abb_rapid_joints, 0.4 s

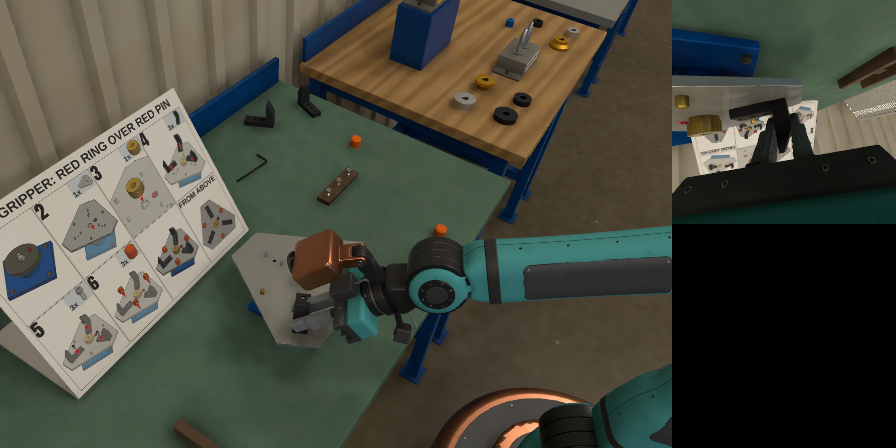R joints -48 -21 130 13 16 -15, 417 419 100, 50 65 -57, -79 61 0, 17. Base. Camera 4 715 832, 54 -45 -72, -57 -82 8
MoveAbsJ [-48.1,-20.8,129.6,13.3,16.2,-15.4], vmax, fine, tool0;
g_MoveTo 17.2;
Set_base [0.0,0.0,0.0];

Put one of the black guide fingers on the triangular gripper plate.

MoveAbsJ [-48.1,-20.8,129.6,13.4,16.3,-15.5], vmax, fine, tool0;
g_MoveTo 34.2;
Set_base [-0.1,-0.2,0.0];
